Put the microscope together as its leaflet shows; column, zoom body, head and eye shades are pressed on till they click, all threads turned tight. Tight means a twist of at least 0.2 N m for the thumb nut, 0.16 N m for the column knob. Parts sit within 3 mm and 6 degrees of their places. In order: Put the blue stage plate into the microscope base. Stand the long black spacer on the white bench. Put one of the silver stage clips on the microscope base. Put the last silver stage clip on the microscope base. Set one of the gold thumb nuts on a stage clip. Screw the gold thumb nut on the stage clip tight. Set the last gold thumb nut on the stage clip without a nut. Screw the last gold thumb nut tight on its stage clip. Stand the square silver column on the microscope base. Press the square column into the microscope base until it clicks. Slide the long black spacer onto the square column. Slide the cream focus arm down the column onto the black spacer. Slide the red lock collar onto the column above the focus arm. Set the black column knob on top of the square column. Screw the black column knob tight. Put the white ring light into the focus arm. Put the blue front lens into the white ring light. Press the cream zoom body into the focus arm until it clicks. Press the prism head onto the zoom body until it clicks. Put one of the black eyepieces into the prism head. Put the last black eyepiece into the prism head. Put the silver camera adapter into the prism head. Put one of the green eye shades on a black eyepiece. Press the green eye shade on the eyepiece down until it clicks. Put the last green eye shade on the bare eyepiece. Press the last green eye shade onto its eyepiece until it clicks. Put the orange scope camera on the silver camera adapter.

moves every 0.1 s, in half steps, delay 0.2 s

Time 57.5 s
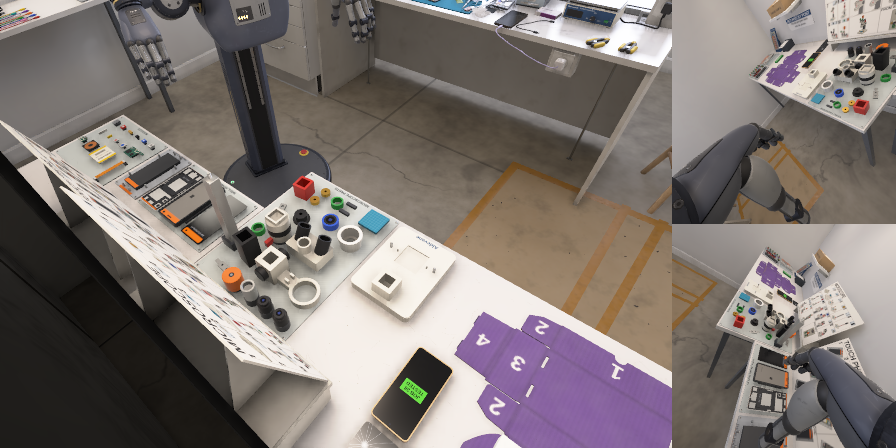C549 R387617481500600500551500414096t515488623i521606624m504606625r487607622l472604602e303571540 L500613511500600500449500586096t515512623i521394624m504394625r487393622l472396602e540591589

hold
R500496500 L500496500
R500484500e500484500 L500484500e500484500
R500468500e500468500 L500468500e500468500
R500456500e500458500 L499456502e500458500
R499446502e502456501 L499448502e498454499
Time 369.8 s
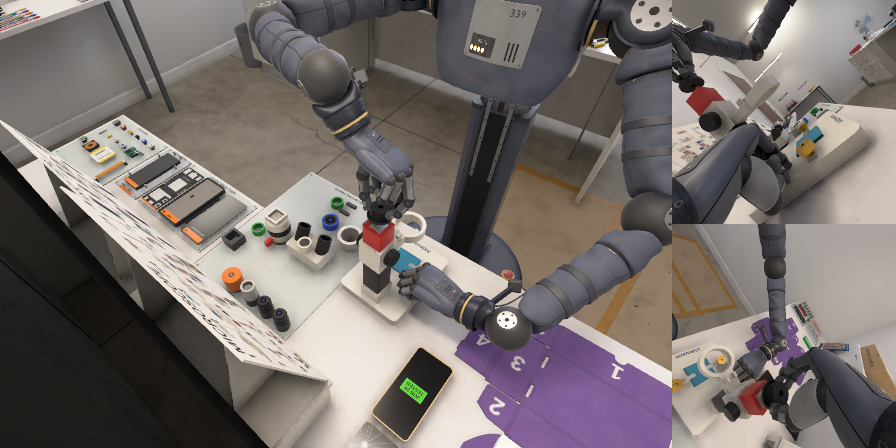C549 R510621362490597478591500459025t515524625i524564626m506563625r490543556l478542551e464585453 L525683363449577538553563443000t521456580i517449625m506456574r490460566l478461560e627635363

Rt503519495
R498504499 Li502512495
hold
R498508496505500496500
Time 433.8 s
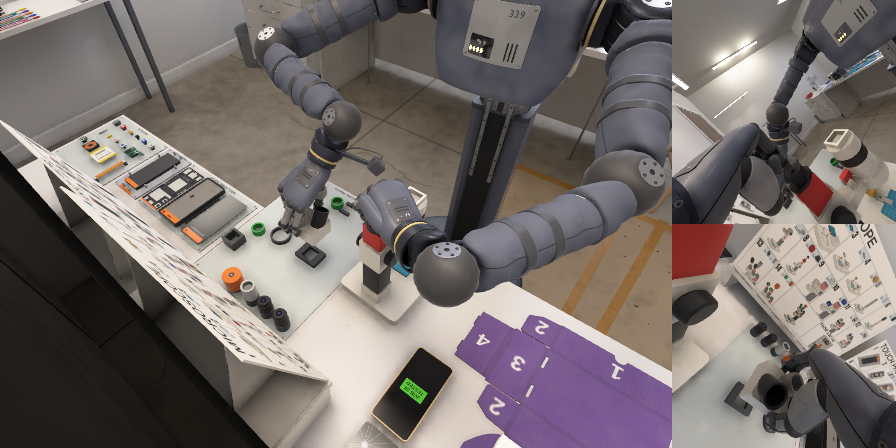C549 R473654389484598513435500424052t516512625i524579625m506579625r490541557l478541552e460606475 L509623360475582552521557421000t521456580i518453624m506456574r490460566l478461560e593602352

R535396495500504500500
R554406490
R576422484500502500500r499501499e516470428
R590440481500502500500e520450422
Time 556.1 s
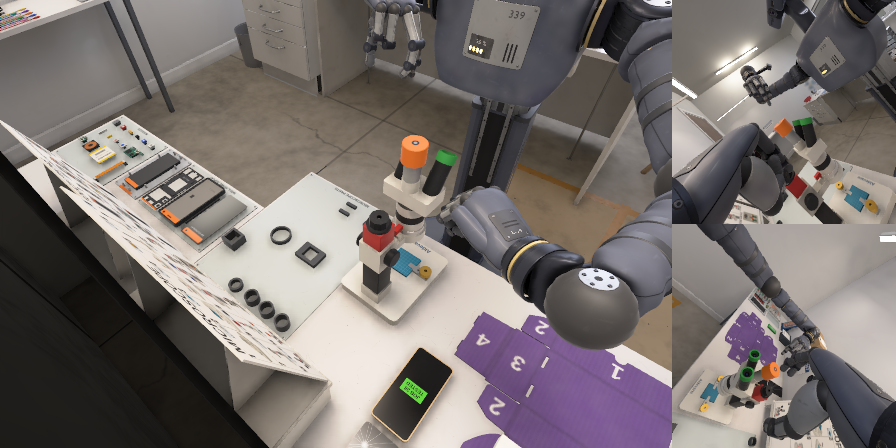C549 R515581404488595471562484423070t515504624i524589625m507589625r490540566l479539560e456560496 L536611342475582552521557421000t521456580i517453624m506456574r490460566l478461560e612596345

hold
hold
hold
hold
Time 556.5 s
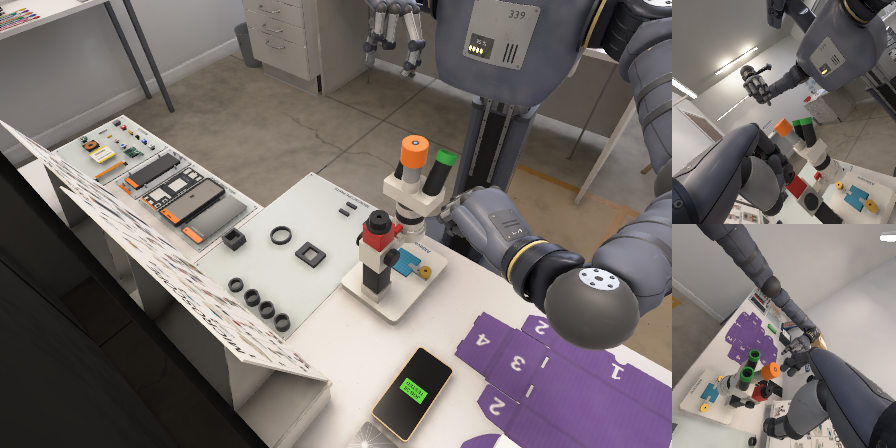C549 R515581404488595471562484423070t515504624i524589625m507589625r490540566l479539560e456560496 L536611342475582552521557421000t521456580i517453624m506456574r490460566l478461560e612596345

hold
hold
hold
hold
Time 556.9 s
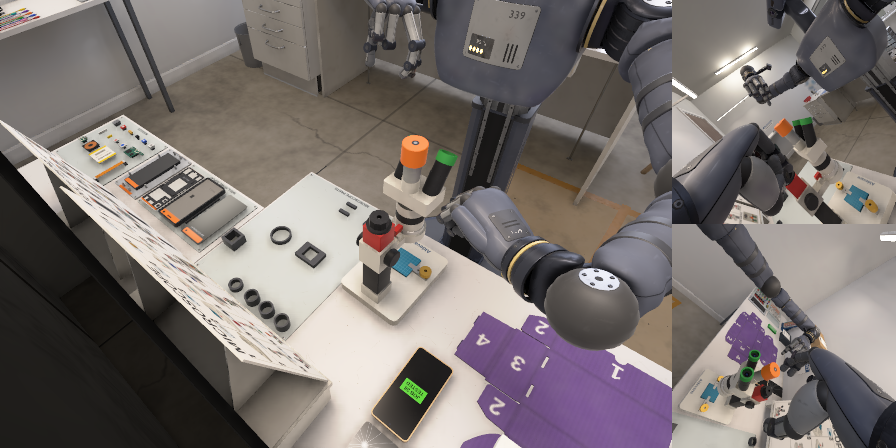C549 R515581404488595471562485423070t515504624i524589625m507589625r490540566l479539560e456560496 L536611342475582552521557421000t521456580i517453624m506456574r490460566l478461560e612596345

done
